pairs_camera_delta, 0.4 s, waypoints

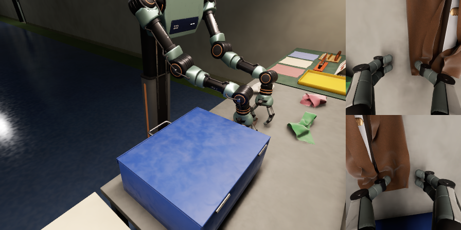R 344 102 994, 20 79 57, 74 26 -62, 52, tips 0 -36 145, 12 33 147, -12 33 146. L 480 28 1113, -2 93 37, -75 -26 61, 47, tips 0 33 145, 12 -31 147, -12 -31 146. Base. Camera 1458, 0 -84 -54

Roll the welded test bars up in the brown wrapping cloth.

R: position x=+7 y=+3 z=-4 rotation rx=-1.3 ry=+0.7 rz=-0.2 grip=-1 thumb thumb_x=+0 thumb_y=+1 thumb_z=+0 index index_x=+0 index_y=+0 index_z=+0 middle middle_x=+0 middle_y=+0 middle_z=+0 | L: position x=+5 y=+3 z=-3 rotation rx=+0.2 ry=+0.6 rz=-1.0 grip=+1 thumb thumb_x=+0 thumb_y=+0 thumb_z=+0 index index_x=+0 index_y=+0 index_z=+0 middle middle_x=+0 middle_y=+0 middle_z=+0 | base forward=+0 left=+0 turn_left=+0.0
